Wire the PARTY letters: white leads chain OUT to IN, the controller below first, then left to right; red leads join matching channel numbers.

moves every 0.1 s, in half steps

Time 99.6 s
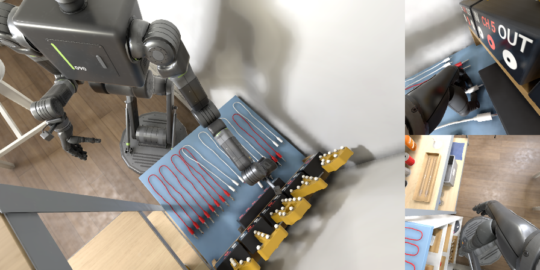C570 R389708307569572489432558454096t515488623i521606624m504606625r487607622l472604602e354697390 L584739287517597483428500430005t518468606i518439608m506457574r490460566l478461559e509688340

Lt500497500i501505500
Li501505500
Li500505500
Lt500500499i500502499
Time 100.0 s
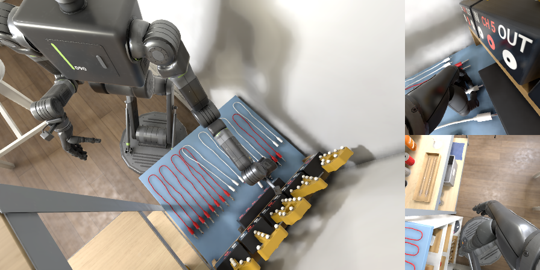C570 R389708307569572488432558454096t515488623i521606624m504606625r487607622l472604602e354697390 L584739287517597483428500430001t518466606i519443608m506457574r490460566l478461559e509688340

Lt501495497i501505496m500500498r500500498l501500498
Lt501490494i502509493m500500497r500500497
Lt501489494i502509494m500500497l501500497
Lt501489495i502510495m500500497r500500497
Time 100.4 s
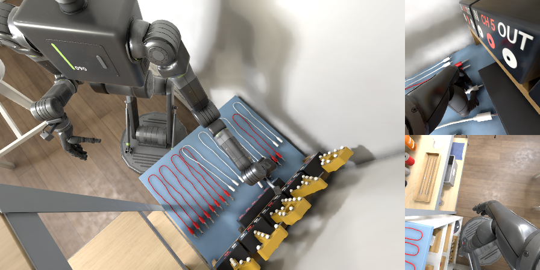C570 R389708306569572489432558454096t515488623i521606624m504606625r487607622l472604602e354697390 L583740287517597483428500430000t518465605i519444606m506457571r490460563l479461557e509689340

Lt500493498i501507498m500500497r500500497l501500498
Lt500497499i500504499m500500497r500500497l500500498
Lt500495498i500505498m500500497r500500497l500500498
Lt500493497i501507497m500500497l500500498
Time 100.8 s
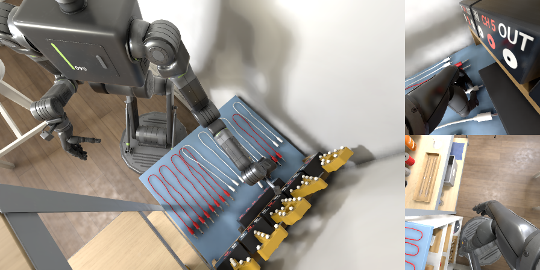C570 R389708307569572488432558454096t515488623i521606624m504606625r487607622l472604602e354697390 L583740287517597483428500430000t518465605i519444607m506457567r490460560l479461555e509689340

L497500499t501492496i502509496m500500497r500499497l500499498
L497492502t501490495i502510495m500500497l500499498
L493484504t501489494i502511494m500499498
L489470505498500501500t501491496i501509495m500499498r499499498l500499499
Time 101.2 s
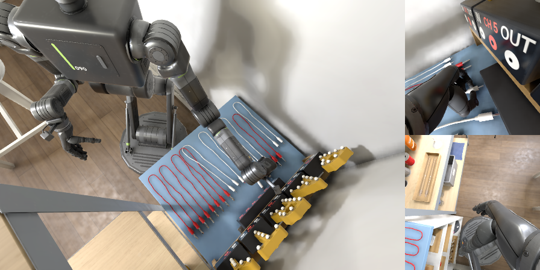C570 R389708306569572489432558454096t515488623i521606624m504606625r487607622l472604602e354697390 L583738288517597483428500430000t518465605i519444607m506456564r490459557l479460552e508689341

L482462505498498504500t501495498i501505498l500499499
L477462501496494508500t501496498i500504498m500499499
L474472493493492512500r500498499l500499499
L483492485494494509500
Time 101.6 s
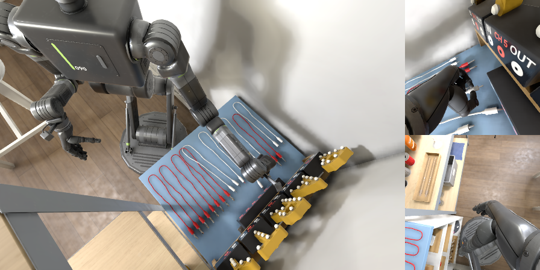C570 R389708307569572488432558454096t515488623i521606624m504606625r487607622l472604602e354697390 L579732288514597481430496428001t518465606i519444608m506455563r490458556l478459551e507690342

L494508484494496506500
L501514487
L505510489
L503506493
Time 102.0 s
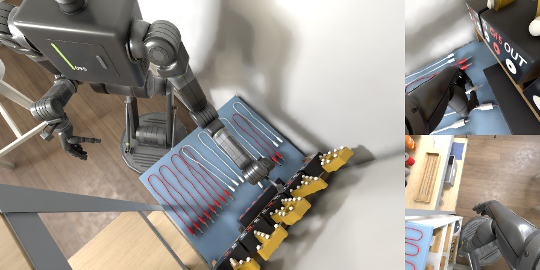C570 R389708306569572489432558454096t515488623i521606624m504606625r487607622l472604602e354697390 L578734286510597478432491427001t518465606i519444608m506455562r490457555l478458551e507689339

hold
hold
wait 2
L502498496500502500500
L506496491501506502500
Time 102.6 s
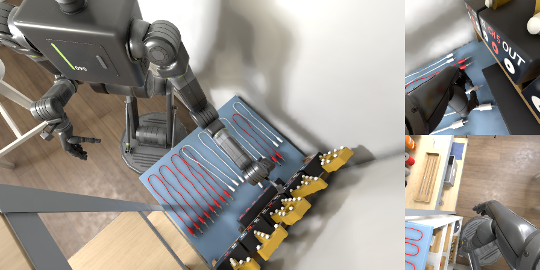C570 R389708306569572488432558454096t515488623i521606624m504606625r487607622l472604602e354697390 L579735285510597478432491427001t518465606i519444608m506455562r490457555l478458551e507689339

L509496489503506501500
L509496489502506499500
L508496490
L505496489
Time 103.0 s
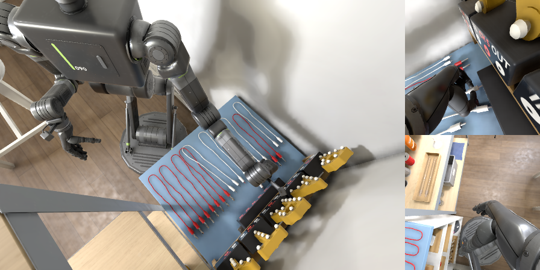C570 R389708306569572489432558454096t515488623i521606624m504606625r487607622l472604602e354697390 L581734283509597478429491430001t518465606i519444608m506455562r490457555l478458551e509688338

hold
hold
L499498498
hold
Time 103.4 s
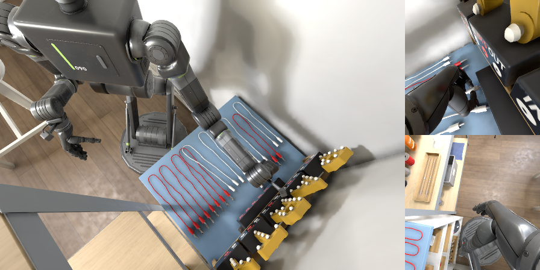C570 R389708307569572488432558454096t515488623i521606624m504606625r487607622l472604602e354697390 L581734283509597478429491430001t518465606i519444608m506455562r490457555l478458551e509687337

hold
L501498494t501492497i502509495m500500501r500501501l501501501
L503498491t502487494i503513492
L507496488t502485492i503515490
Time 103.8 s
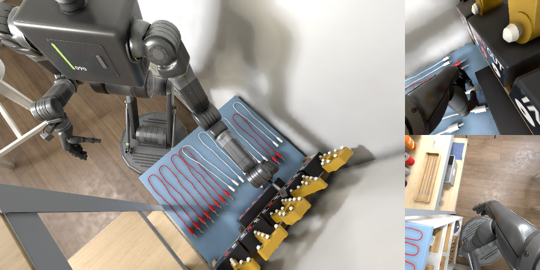C570 R389708307569572489432558454096t515488623i521606624m504606625r487607622l472604602e354697390 L582734282509597478429491430001t518465606i519444608m506455563r490457556l478458551e509687336

L509494484t503482490i504517488r500499500
L506496484t503480488i505519486
L505496482t504478485i505522483l500499499
L508500483t505475483i506524481
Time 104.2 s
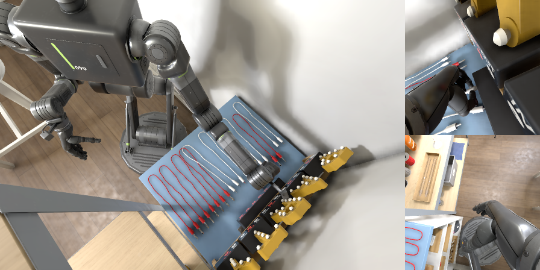C570 R389708307569572488432558454096t515488623i521606624m504606625r487607622l472604602e354697390 L583734281509597479430491430000t517464605i519444607m506455563r490457556l479459551e510686334

L509500484t505473480i507526477m500500499
L507498488i507526478
L508494487
Lt506474481
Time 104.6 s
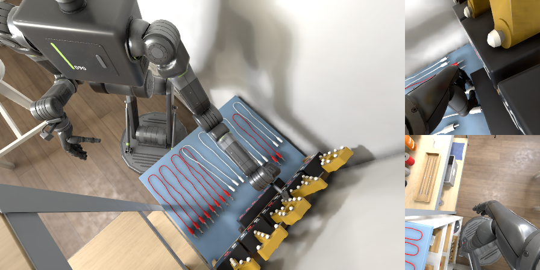C570 R389708307569572488432558454096t515488623i521606624m504606625r487607622l472604602e354697390 L583735280509597479430491430000t516463605i519443607m506455562r490457556l478458551e511685333

hold
hold
L501496497
L495496503
L493496504
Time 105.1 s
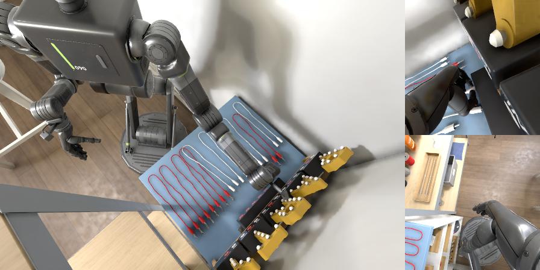C570 R389708306569572488432558454096t515488623i521606624m504606625r487607622l472604602e354697390 L583734280510597478429491430000t517463605i519444607m506455562r490457556l478458551e510686334

hold
Lt504476482i506525479r500500499
Lt504479486i506522483
Lt504478484i506523481
